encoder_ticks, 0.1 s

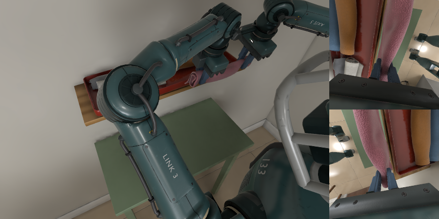R joints 126 42 -95 102 -72 97 -31, 449 -178 437, 25 -1 -97, 97 1 25, 16. L joints 132 12 -102 86 118 -87 -20, 447 -3 437, 24 0 -97, -97 0 -24, 18. Torso joints 420. Base. Camera 53 316 836, 60 -29 -75, -44 -90 -1
3486,2530,971,3205,1226,3153,1698,16,3551,2184,887,3028,3387,1062,1826,18,420,0,0,2048

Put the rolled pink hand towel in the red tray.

3480,2527,969,3193,1227,3154,1689,14,3545,2181,886,3017,3388,1059,1818,15,420,0,0,2048
